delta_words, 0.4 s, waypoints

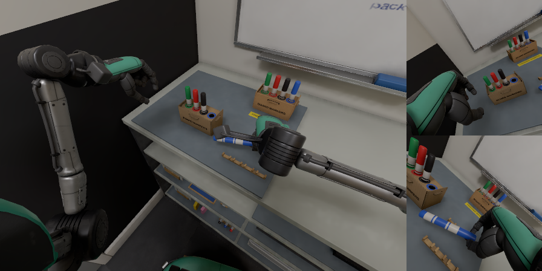R 135 398 310, 1 97 23, 32 -22 92, 5, tips 15 32 124, 16 58 125, 7 44 66, -9 40 58, -21 40 53. L -156 285 401, 27 94 20, -44 31 -84, 18, tips 15 -24 125, 15 -70 126, 6 -43 74, -10 -40 66, -21 -39 60. Base. Head 16 42. Camera 482, -3 76 65, 100 4 0

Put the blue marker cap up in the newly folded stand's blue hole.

R left 43 up 66 away 45 tipaway 14 ccw 24 tipright 22 close 5t502514495i502486495m500500497r499501499l500501498 L right 0 close 1t500501500i500500500m500500500r500500499l500500500 B500500500
